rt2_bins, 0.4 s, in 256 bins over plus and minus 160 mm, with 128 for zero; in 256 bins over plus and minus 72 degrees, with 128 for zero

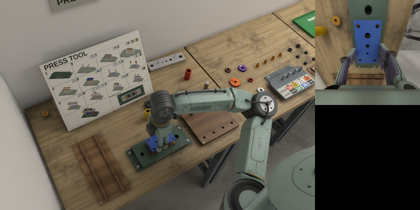R 608 10 940, 0 0 -100, -99 15 0, 58. Base. Camera 250 397 1931, 40 -41 -82, -65 -76 6

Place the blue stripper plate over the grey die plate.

0 128 128 123 128 128 128 153 128 128 128
